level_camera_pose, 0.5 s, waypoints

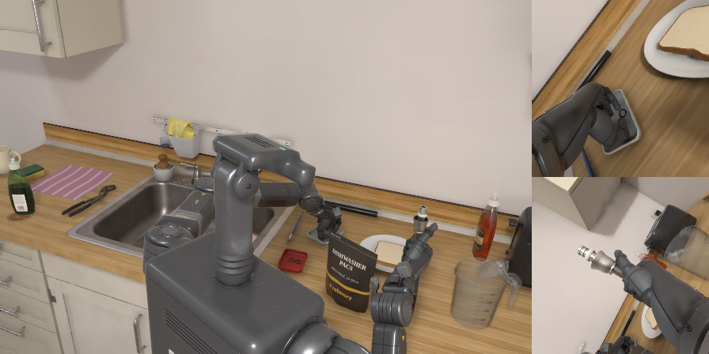R 350 622 971, -18 -26 95, 98 -7 17, 0, tips 64 97 78, 23 43 57, 5 43 52, -12 41 46, -28 38 49. L 225 865 1303, 1 100 1, -71 1 -70, 8, tips 18 -31 106, 18 -64 108, 7 -44 71, -10 -40 63, -21 -39 57. Base. Camera 865, 1 45 90, 100 -2 0
R587656493482474595598493517000t500500500i500500500m500500500r500500500l500500500 L556716576501600501429501430008t500500500i500500500m500500500r500500500l500500500 B500500500

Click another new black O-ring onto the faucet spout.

R587655493482475595598494517000t501499501i500502499m500503501r500502499l500501499 L557716575501600501429502430007t500499500m500500502r500500501l500500501
